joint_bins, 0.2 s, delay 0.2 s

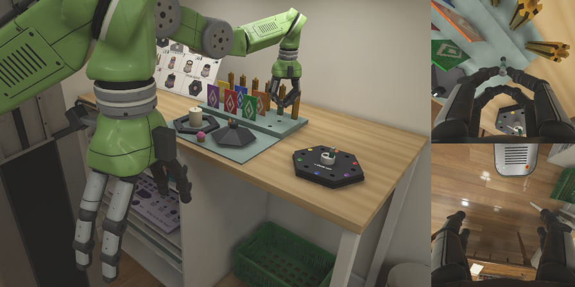R joints -11 -53 92 79 106 163 28, 362 -140 225, 0 0 -100, 0 100 0, 126, tips 18 -74 147, 18 74 147, -18 74 147, -18 -74 147. L joints 64 20 35 44 139 121 -74, 308 670 102, 0 1 -100, 85 52 0, 7, tips 18 11 145, 18 -12 146, -18 -5 143, -18 5 143. Torso joints 838. Base. Camera 586 -384 501, -40 79 -46, 89 45 1

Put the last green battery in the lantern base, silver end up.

128 128 128 128 128 128 128 255 128 128 128 128 128 128 128 128 128 128 128 128 110 119 130 141 123 138 166 0 128 128 128 128 128 128 128 128 128 128 128 128 128 128 128 128
